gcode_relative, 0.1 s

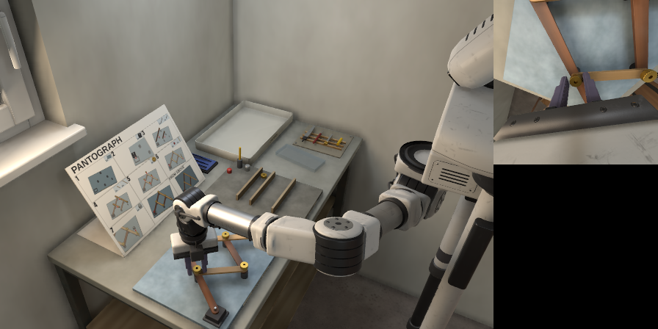R 691 310 61, 0 0 -100, -72 -69 0, 28. Camera 227 890 928, 39 -71 -59, -87 -48 1

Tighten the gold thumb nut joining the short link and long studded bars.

G91 G1 X0.0 Y0.0 Z0.0 A0.0 B0.0 C4.9 S19.7
